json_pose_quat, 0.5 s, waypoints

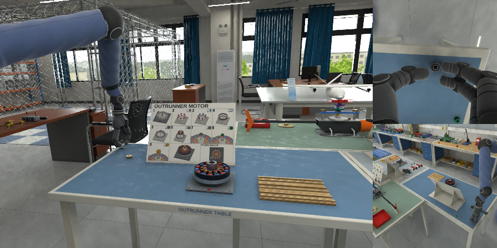R 626 -795 14, -1 0 -100, 81 -59 -1, 20, tips 0 -22 159, 15 21 160, -15 20 160. Base. Camera -762 -633 441, 90 -36 -23, -38 -92 -4
{"arm": {"position": [0.626, -0.795, 0.014], "rotation": [0.003, -0.891, -0.454, 0.004], "gripper": 0.020, "thumb": [0.000, -0.022, 0.159], "index": [0.015, 0.021, 0.160], "middle": [-0.015, 0.020, 0.160]}, "base": [0.000, 0.000, 0.000]}

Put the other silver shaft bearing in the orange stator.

{"arm": {"position": [0.628, -0.792, 0.009], "rotation": [0.002, -0.891, -0.455, 0.001], "middle": [-0.015, 0.021, 0.160]}, "base": [0.000, 0.000, 0.001]}
